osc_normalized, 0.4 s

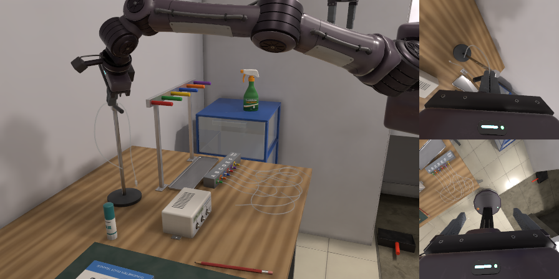R 371 -62 1346, 0 0 -100, 0 -100 0, 110. L 619 642 1183, 59 -13 -80, 78 -17 60, 1. Base. Camera -232 1064 1402, 70 -63 -34, -67 -74 -2

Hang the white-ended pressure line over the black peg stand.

[-0.004, 0.001, 0.001, 0.000, 0.000, 0.000, -1.00, 0.038, -0.001, -0.072, 0.000, 0.000, 0.000, 1.00, 0.000, 0.000, 0.000]
